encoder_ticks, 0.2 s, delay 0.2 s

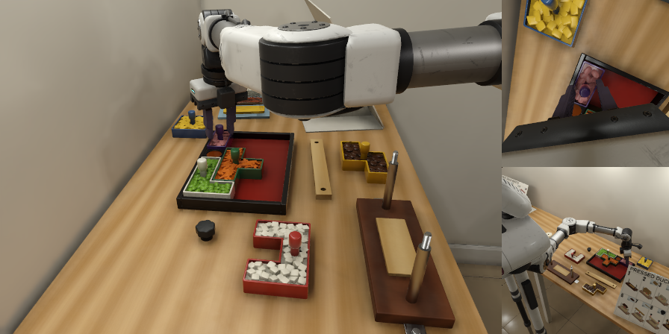R joints -32 88 92 88 -86 -79 -14, 820 -134 51, 11 -9 -99, -66 -75 0, 40. Torso joints 670. Base. Camera 469 554 407, 33 -80 -51, -93 -36 -4
1679,3054,3100,3047,1066,1145,1885,40,670,0,0,2048

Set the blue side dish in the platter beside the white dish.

1690,3100,3069,3033,1026,1116,1867,40,666,0,0,2048
